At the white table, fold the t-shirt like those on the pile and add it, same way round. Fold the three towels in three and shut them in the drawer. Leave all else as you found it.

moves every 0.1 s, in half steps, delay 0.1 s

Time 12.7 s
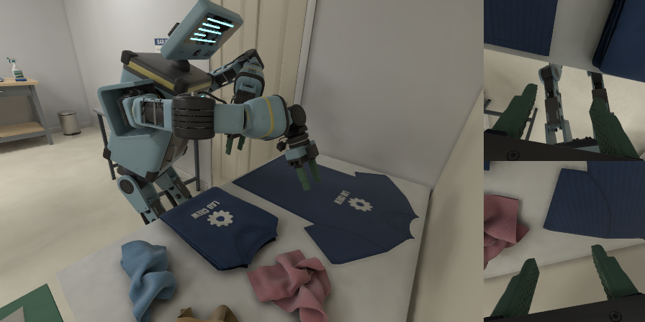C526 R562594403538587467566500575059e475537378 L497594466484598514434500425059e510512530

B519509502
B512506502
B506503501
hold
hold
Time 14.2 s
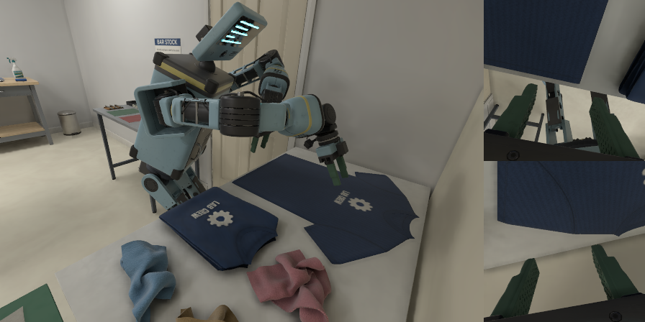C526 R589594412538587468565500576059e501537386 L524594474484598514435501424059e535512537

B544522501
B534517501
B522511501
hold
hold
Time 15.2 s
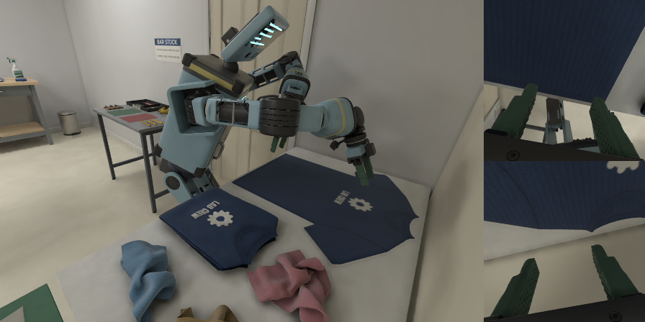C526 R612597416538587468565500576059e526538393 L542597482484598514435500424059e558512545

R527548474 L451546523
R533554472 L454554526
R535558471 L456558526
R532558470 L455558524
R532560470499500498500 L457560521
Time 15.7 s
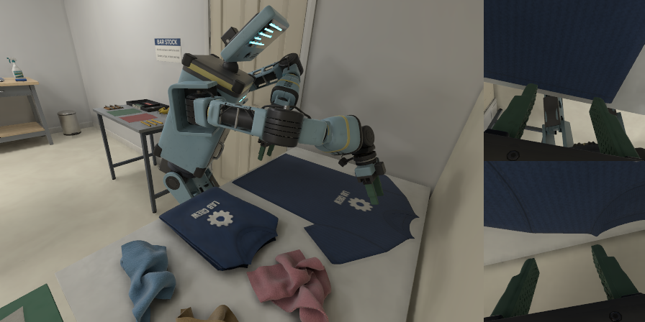C526 R620611409538587468565500576059e530546396 L529611489484598514435501424059e559515543

R532560470 L458562521e506534481
R533562472 L463564521e508544480
R533564474 L467566520e511550482
R529562475 L472564516
R526556478 L475556513e519572500
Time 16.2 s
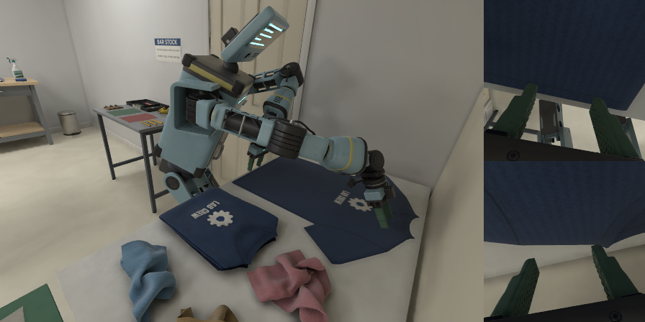C526 R629628401538587468565500576059e535557403 L519628494484598514435500424059e560525537

R521544482 L480546511499500498500e526580514
R517536488 L488536508e517564511
R508522493 L495520504e505532502
L498506501
hold
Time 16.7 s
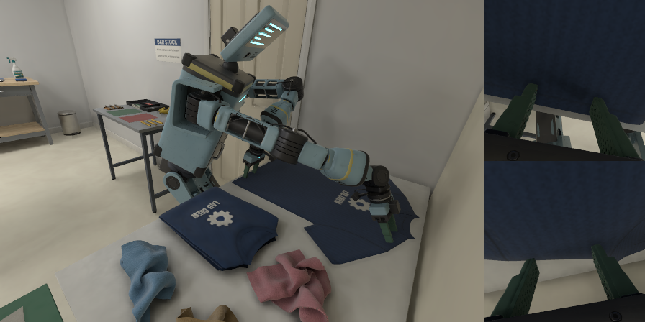C526 R633637397538586468565500576059e539565413 L515638496485598514435501424059e563540538

L500500500
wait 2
R500500500
R502502499 L498502501
R502506499 L498506501
R502506499 L498506501
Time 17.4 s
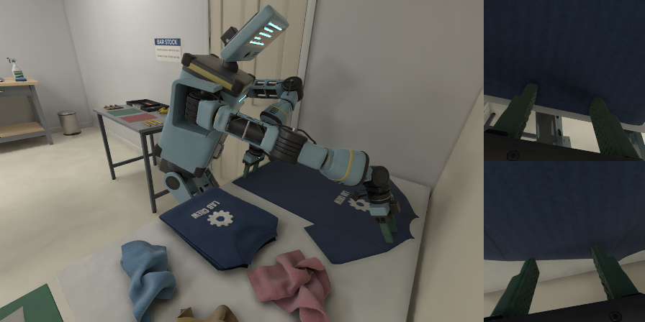C526 R633637397539586468565500576059e539565413 L515638496485598514435501424059e563540538

R503506497 L500506500
R503504497 L500506500
R501506497 L499506503
R502506499 L499506503
R502506499
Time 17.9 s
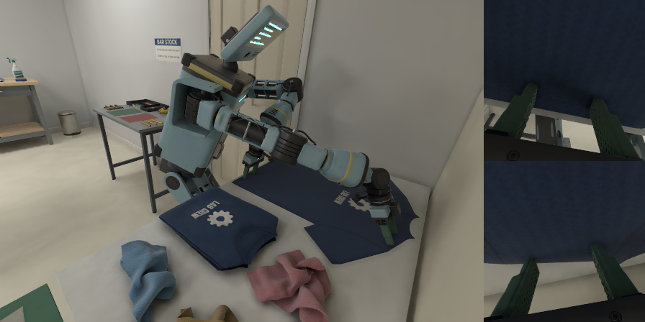C526 R634639397539586468565500576059e539567415 L515639496485598513435500424059e563541537

R502506499
R503506497
R503506497
hold
R501506497 L500504500
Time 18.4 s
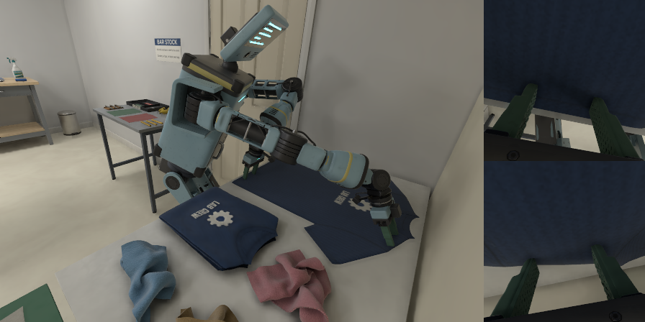C526 R634640397539586467565500576059e540568418 L515639496485598513435500424059e563541537

hold
hold
R499506498500500500490 L501504502500500500491
R499506498500500500490
R502506499500500500497
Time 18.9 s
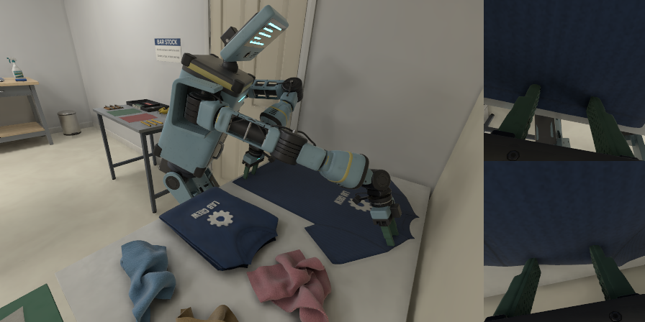C526 R634640396538586467565500576050e540568418 L515639496485598513435500424050e564541538

L500506500502500499503
R500506500502500499494 L500506500503500501494
R499508498502500499490 L500504500501500502490
L500504500500500500500
R500508500501500502504 L501504502502500499504
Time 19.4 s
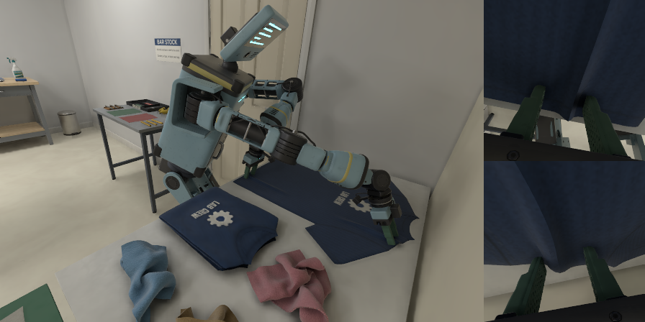C526 R635640396539586468565500576043e540568418 L515639496484598513436500424043e564541538

R500508500501500502496 L501506502502500499496
hold
hold
L501504502
R499508498500500500490 L501504502500500500490
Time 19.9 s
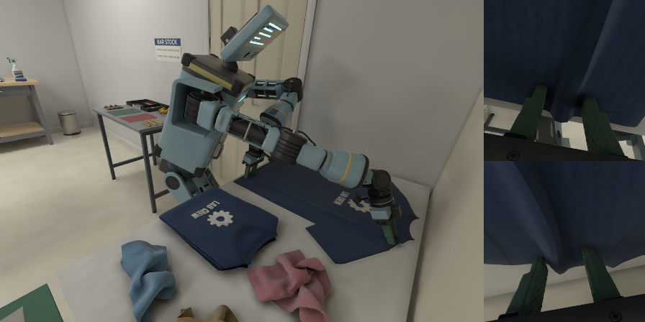C526 R635640396538586468565500576039e541568419 L515639496485598513436500424040e563541537

R499508498500500500490 L500506500500500500490
R499508498500500500503 L500506500502500499503
hold
R499508498501500502490 L501504502501500502494
R499508498501500502490 L500504500501500502490
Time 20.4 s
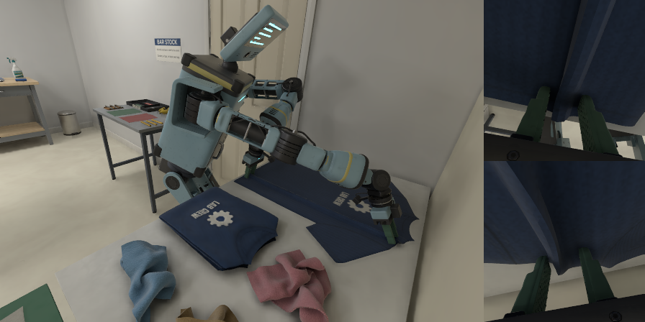C526 R635640396539586467565500576033e540568418 L515639496485598513436501424033e563541537

R500508500500500500494 L500506500500500500490
R497508499500500500503 L500506500500500500504
R497508499501500502493 L500506500500500500495
R499508498501500502490 L500504500502500499490
hold
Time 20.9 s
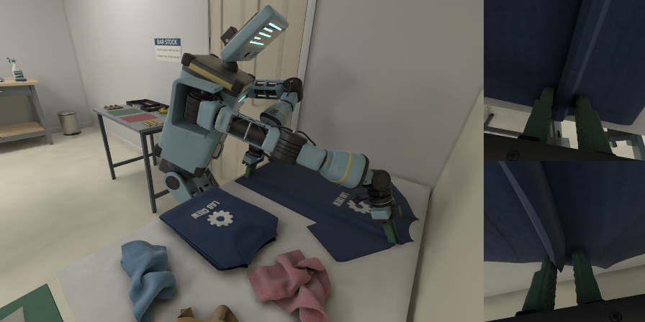C526 R635640396539586467565500576017e540568418 L515639496485598513436500423018e564541538

R499508498500500500504 L500506500501500502503
R499508498500500500495 L501506502501500502494
hold
hold
L500504500
R499508498501500502495 L500504500500500500494
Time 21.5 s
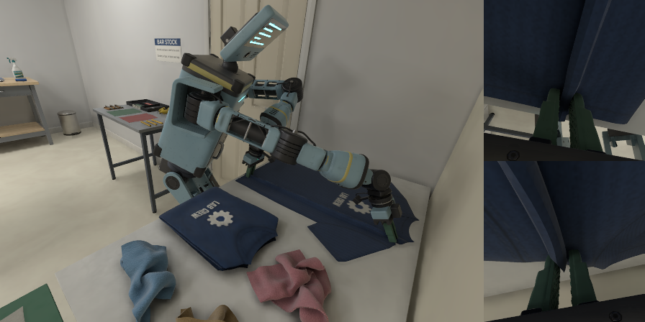C526 R635640396539586467564500576012e540568418 L515639496484598513436500423012e564541538

L500506500
L501506502
hold
hold
hold
hold
hold
L501504502
hold
L501506502
hold
hold
hold
hold
hold
hold
hold
hold
hold
hold
hold
L501504502
hold
L501506502
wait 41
R499492498 L503490503
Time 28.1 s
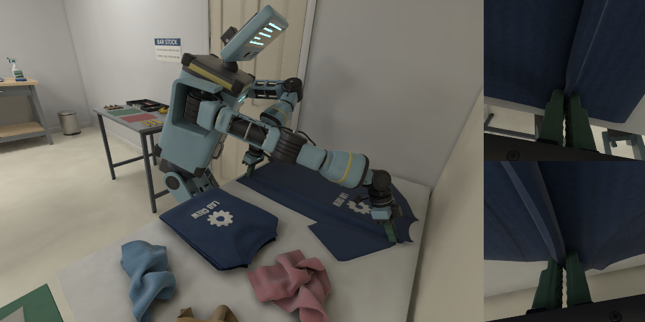C526 R635640396539586468564500576007e541568419 L514639496485598513436500423005e564541538

R499474498502500499500 L509472508503502501500
R501450496504504499500 L515450512503504501500
R500438494504506499495 L521438518501506502500
R501434489503508497500 L532436525500508500500
R499438484505512496500 L541440533502512499500
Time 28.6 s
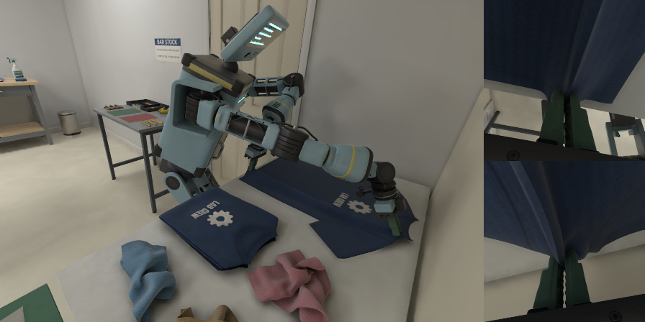C526 R635630395538587468566498575004e539562413 L518630499484598514434500425005e565535543

R498444482505514496500 L550444536504514499500
R496454482505514496500 L550452536504514499500
R498474488503510497500 L532472525
hold
R500500500 L502500499
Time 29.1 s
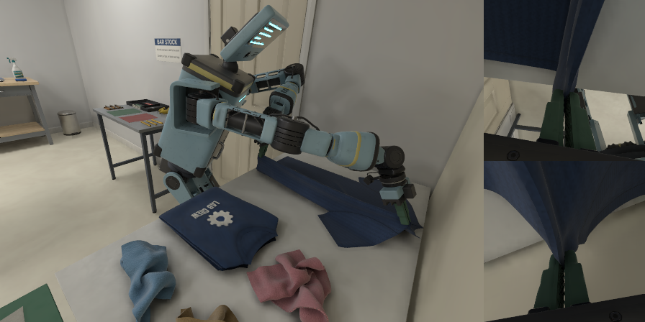C526 R634617391538587468574493567004e538555408 L529616507487598517426502433005e567525558

hold
L500500500500502500500
hold
L500502500500500500500
hold
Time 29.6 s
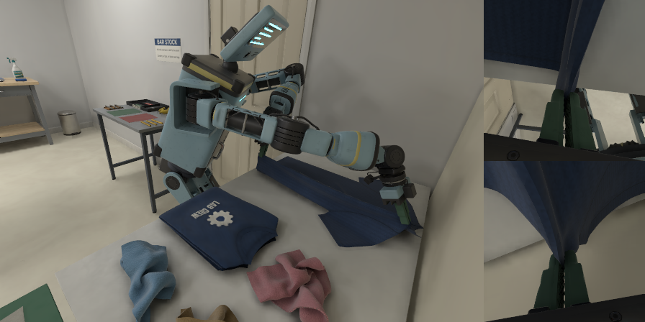C526 R634617391538587467574493567004e538555408 L529616507488598517426502433005e567525558

hold
hold
hold
hold
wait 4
R497482492501508497500 L525480519502508499500
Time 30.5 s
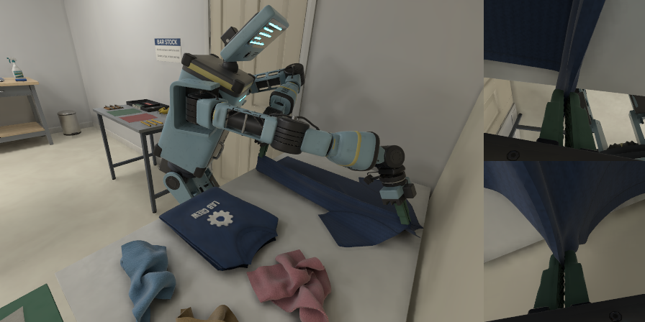C526 R634617391538587467574493567004e538555408 L529617507487598517426502433005e567526557

R494462483504514494500 L552462535501514497500
R490452482506516494500 L561454542501516497500
R486456484504518494500 L561456542503518497500
R485452486504518494500 L559452541505518496500
R481450488504518494500 L558448539503516497500
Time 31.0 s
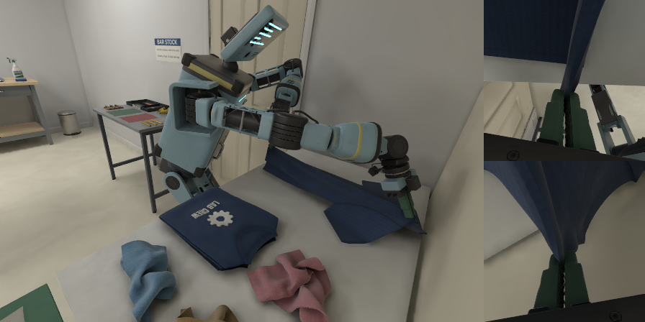C526 R632607388538586465582487556004e535550404 L543606516493598520418505444005e567520570

R478446491504516492500 L553446539503516497500e485468554
R475444496504516492500 L552446539503516497500e481466551
R473446496504518494500 L553446539502516495500e482474553
R473444496504518494500 L555446538502518495500e483480548
R472448499504518492500 L557448537503518497500
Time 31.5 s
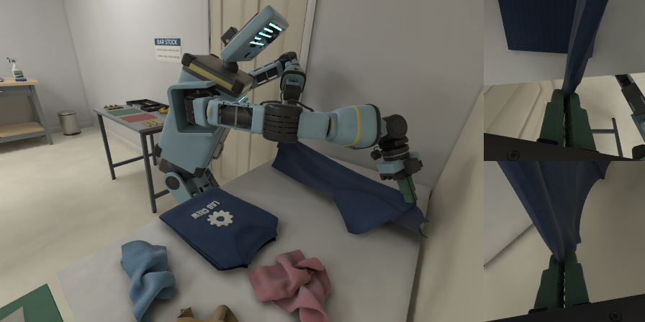C526 R625592386538585463588479542004e529542396 L558591527500597523410510457005e563512586

R472444499504516492500 L557444536503516497500
R470444500502516493500 L556444534502516495500
R469442502502518493500 L555442532502516495500
R470440504504518492500 L555440530502516495500
R470438504504516492500 L553438526502516495500
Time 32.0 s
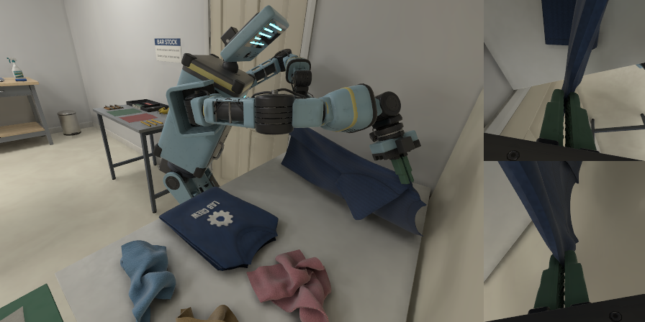C526 R617577386538583459592471527004e523536390 L573576536507597524405514472005e559509597

R468434505501514491500 L550434523502516493500e481478517
R467428503501514491500 L544430519502514493500
R469424502503514490500 L535424515501512491500
R470424500503512490500 L527422512501512491500
R469422502502510489500 L518422511503510490500
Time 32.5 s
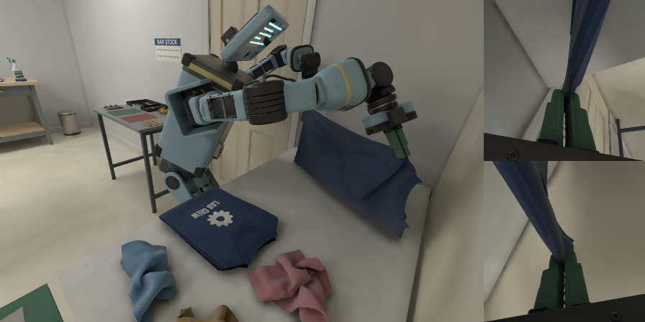C526 R609558387539581456592463514004e516528387 L585557541517596524403520485005e554504602

R465422503501508489500 L510422509503508490500e475470502
R462424507501508489500e472468493 L501424510501506491500e473470503
R461424509501506489500 L496424512501506491500e473472507
R459424510501506489500 L492426513501506489500
R458428508501506491500 L487426513501506489500
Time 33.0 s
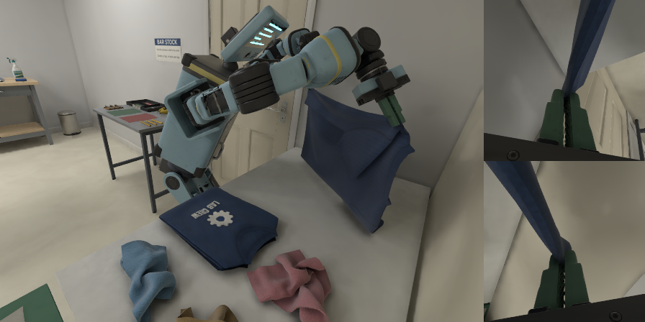C526 R599537389545576454588453508004e509520384 L586536544526594523405529492005e548497603

R458428508501504491500 L482428510503504490500
R456428509501504489500 L477428508503502490500
R458432508501504489500 L473432507501502491500
R462438507501502491500 L471438508501502491500
R470448506500502494500 L475450507500502494500
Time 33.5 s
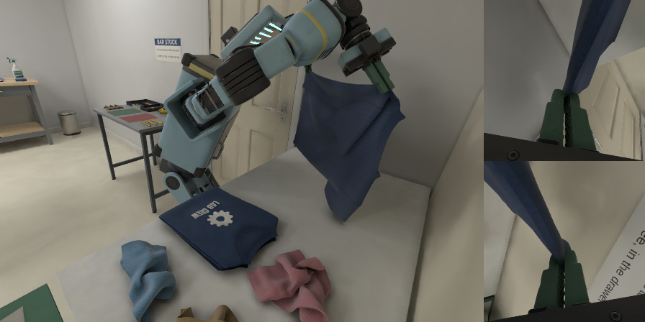C526 R588518391550572453583445504004e502515383 L580517547535591523407537496005e541490605

R478462503501500496500 L482462504500500494500
R490480501 L491480503
hold
L502500499
hold
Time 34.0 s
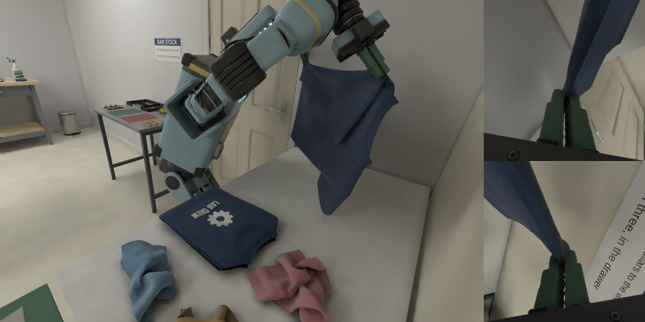C526 R584511392552571453582443504004e499512383 L577510548539589523409541496005e537488605

L500500500
hold
hold
hold
hold
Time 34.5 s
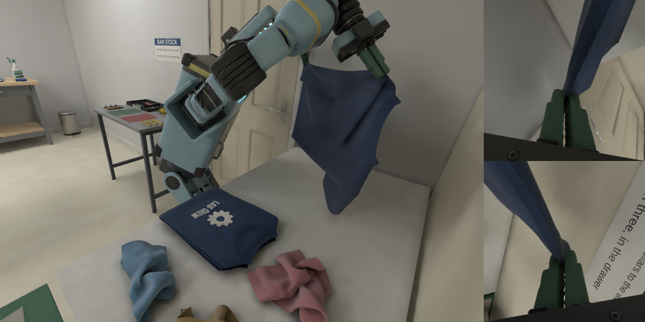C526 R584511392552571453582443504004e500512383 L577510548539589523409541496005e537488605

hold
hold
hold
hold
hold
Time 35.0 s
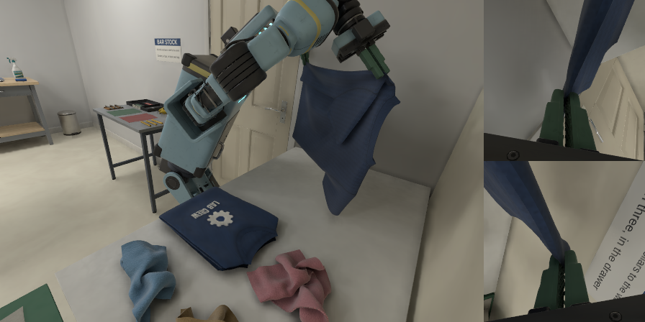C526 R584511392552571453582443504004e500512383 L577510548539589523409541496005e537488605

hold
hold
hold
hold
hold
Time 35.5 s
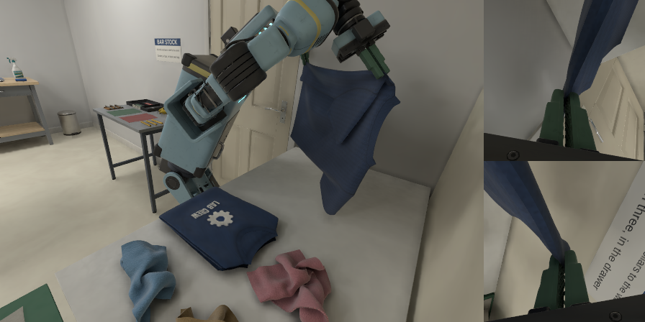C526 R584511392552571453582443504004e500512383 L577510548539589523409541496005e537488605

hold
hold
hold
hold
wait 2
R511504502497500499500 L506506504
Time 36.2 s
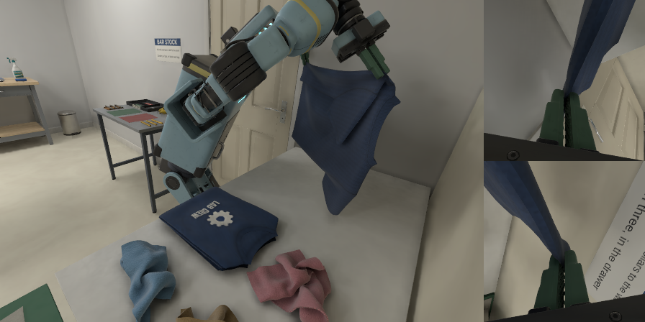C526 R584511392552571453582443504004e500512383 L577510548539589523409541496005e537488605

R525508506 L513514508498498501500
R539518510499498498500 L523522511
R546522512 L527526512500496500500
R549530513499496496500 L527530512
R551534514501496496500 L527534512500496500500
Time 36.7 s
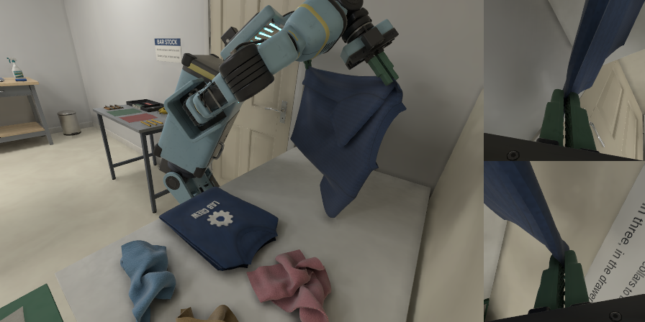C526 R593515394553570453581442505004e504513385 L582515550538589524409540494005e539490607

R549538515501496496500 L527538512500496500500
R549538513501496496500 L528540514501496497500
R547542513501496496500e517512507 L525542512501496497500
R544544512500496494500 L523544511499496498500
R542546513500496494500 L521546512499496498500
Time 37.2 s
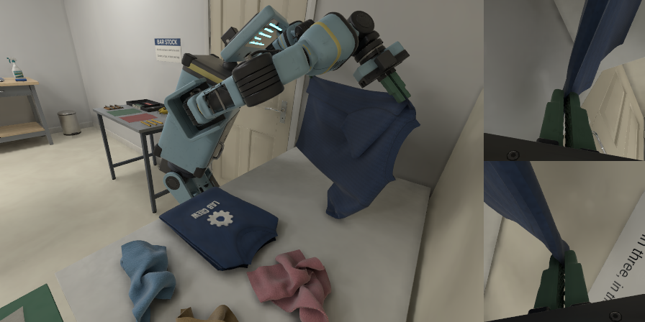C526 R606526398557569455579439508004e511516387 L589526553538589525409541491005e543495610

R542548513501496496500 L521548512501496497500
R542548511500498494500 L523548511501498497500e508516510
R539548510500498494500 L527548510501498496500e508516510
R540548512500496494500 L527548510e511518507
R540548512501498496500 L529550511501498497500
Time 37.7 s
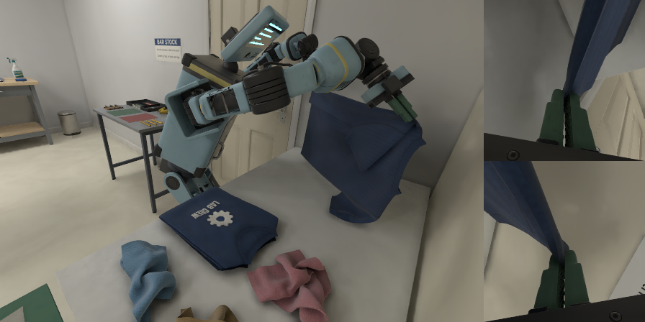C526 R617539401562566457576435510004e516522389 L596539556540588527411544488005e546501613

R541548509501500496500 L534548512
R541546509500500494500 L537548510499500496500
R541546509500500494500 L539546510499500496500
R543546508500500494500 L541546509501500497500
R545546508500500494500 L543546508501500497500
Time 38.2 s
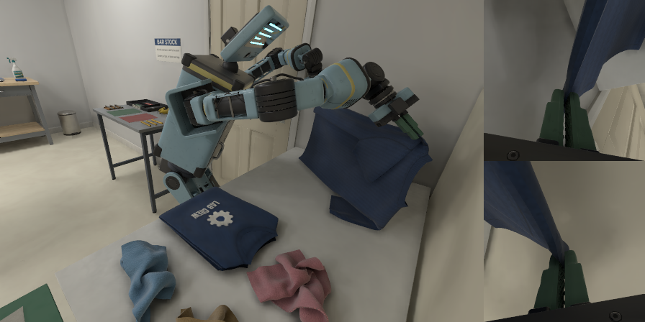C526 R628552404565563458573432510004e523528393 L606552559541587527412546487005e550507614

R545546508502498495500 L545546508501500496500
R544544506501500496500 L545546508
R544544506500500494500 L545544508501500497500e516518490
R546544505500500494500 L545542508501500497500e515516488
R546542503500500494500 L546542505e515518488
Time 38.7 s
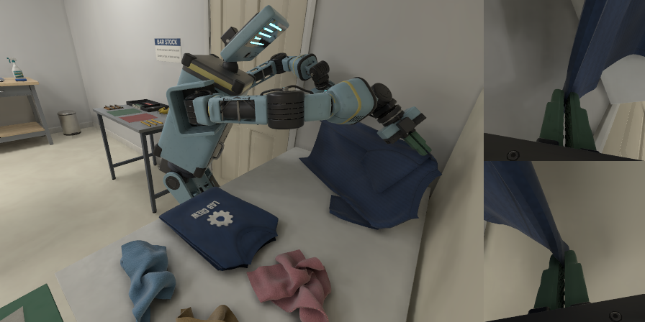C526 R641565406568560459569429510004e531535399 L618565561543586528413548488005e555514612

R544540504500500494500 L544540506499500496500
R541536503501500496500 L540536505
R533528503501500496500 L533528503501500497500
R524520502 L524520502
R513510500 L513510502
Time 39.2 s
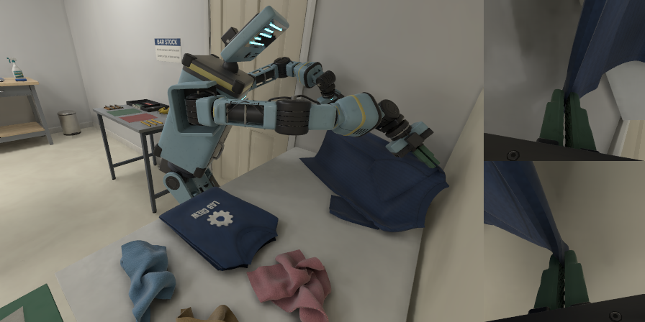C526 R651574407570558459567426510004e538541408 L629574562545585528414549488005e559519609

hold
R500500500
hold
L500500500
hold
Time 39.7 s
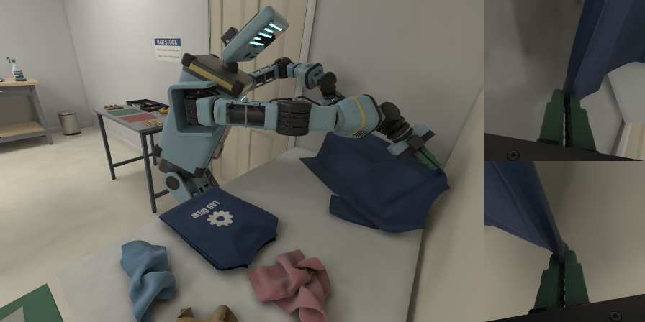C526 R653575407571558459566426510004e539542410 L630575562545585528414550488005e559520608

hold
hold
hold
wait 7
R497498499 L498500501
R489500499 L487500498
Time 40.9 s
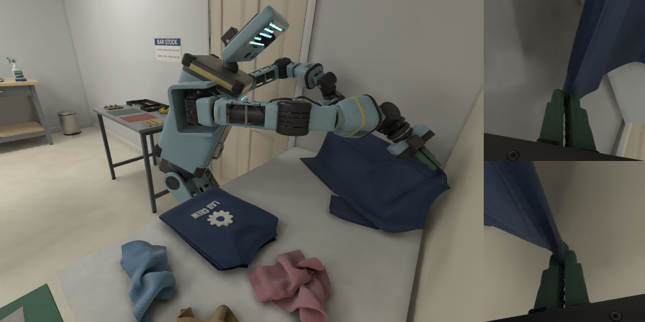C526 R653575407571558459566426510004e539542410 L630575562545585528414550488005e559520608

R480500498501498502500 L476500498
R469502496499498504500 L463502496
R460502495499498504500 L453504493500498500500
R453508493500498506500 L446506491
R451512492501500508500 L444510492499498503500
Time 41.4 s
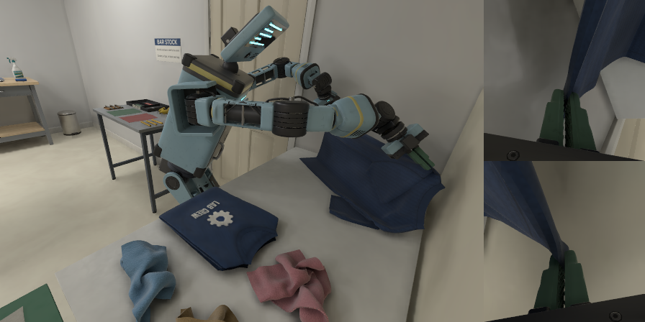C526 R646576406570559460568427511004e535541403 L622576561545585528414550487005e558519611

R451518493499500509500 L444516492e492498513
R453522493497498510500 L445524494e492494509
R455530492499498509500 L449530494501498504500e498500505
R459538493499500509500 L453536493499498504500
R464544493499500509500 L458542493
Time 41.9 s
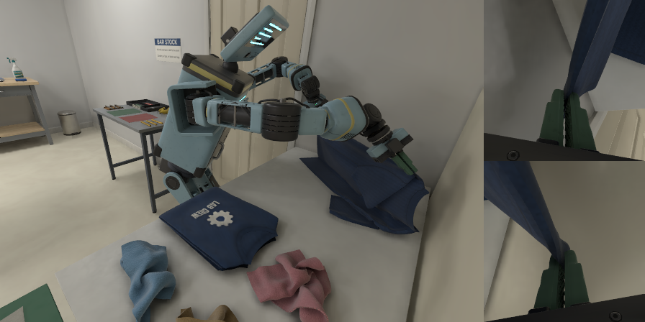C526 R633581404566564460573433512004e527541394 L608581559543586528414548486005e556518614

R467544497499500509500e484506484 L462546494
R466548495498500507500 L463548496501498504500
R468548494498500507500 L463546496
R468550492499500509500 L462548494499500503500
R467546497498500507500 L464546493499500503500
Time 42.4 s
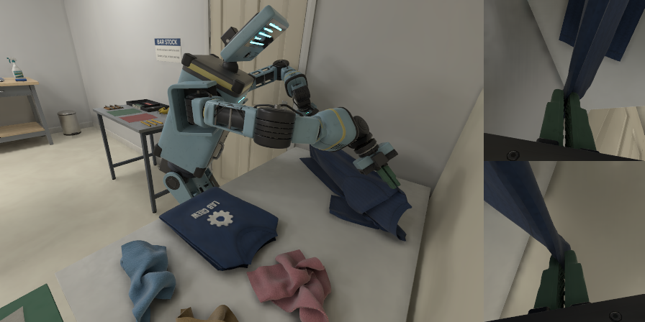C526 R624593403561568459578439513004e523545389 L597593557541587528413546485005e558523613

R467546497498500507500 L463546496
R468546494498498507500 L463546496e511518490
R468548494499498509500 L465548495e513516487
R466550495499500509500 L465548495e512518485
R469548496498500507500 L465548495501498502500
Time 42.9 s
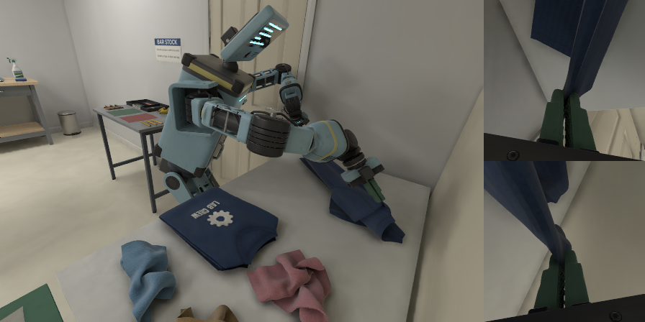C526 R615606402556572459582444515004e519549386 L587606556540587528412545485004e561528611

R469546496500500506500 L465546495
R464548493498500507500 L462546494499500503500
R461544492498500507500 L460544495
R458540493498500507500 L456540496499500503500
R455538492498500507500 L454538495
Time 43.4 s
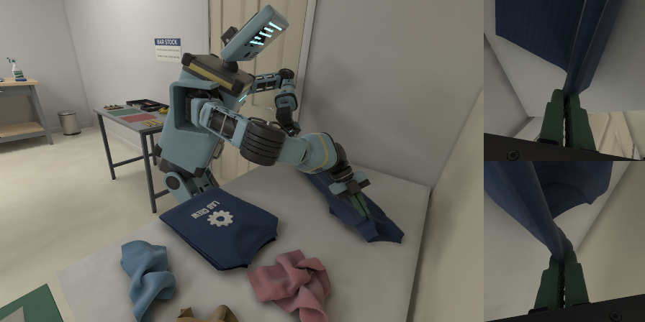C526 R605619400552575458585450516004e515553383 L577619554539588528412544484004e564536607

R453538493498500507500 L453536493501500502500e514524474
R453538493500500506500e480506486 L453536493
R454538495500500506500 L453536493
R455536492499500504500 L455536492
R458534493499500504500 L458534495
